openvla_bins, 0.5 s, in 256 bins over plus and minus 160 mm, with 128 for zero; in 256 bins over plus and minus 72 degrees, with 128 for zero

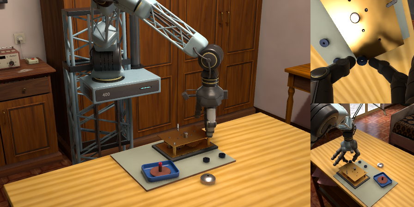R 203 95 1476, 2 93 36, -2 -36 93, 28, tips 0 -27 175, 30 116 165, 0 24 178, -30 125 157. Camera 699, -1 -94 -35

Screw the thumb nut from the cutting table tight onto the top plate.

128 128 128 128 130 129 31 128 132 128 128 131 125 128 125 128 128 128 128
